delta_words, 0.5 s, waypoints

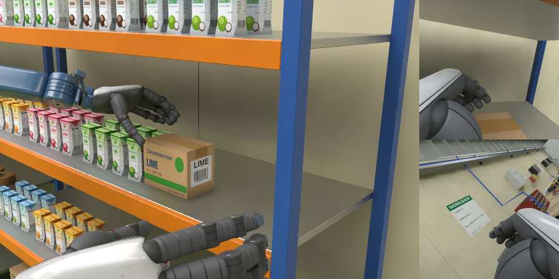R -21 241 481, 57 5 82, 80 -27 -54, 136, tips 21 -15 175, 30 148 177, 6 149 178, -18 150 173, -40 147 146. L -145 301 1239, 72 63 -30, -60 33 -73, 118, tips 21 3 176, 30 -136 178, 6 -136 178, -18 -137 173, -39 -138 151. Camera 496, 0 26 96, 100 -1 0

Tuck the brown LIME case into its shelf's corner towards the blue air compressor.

R right 0 tipaway 0 L right 32 down 29 away 18 tipaway 13 cw 4 tipright 2 open 1t500500500m500500500r500500500l501500500
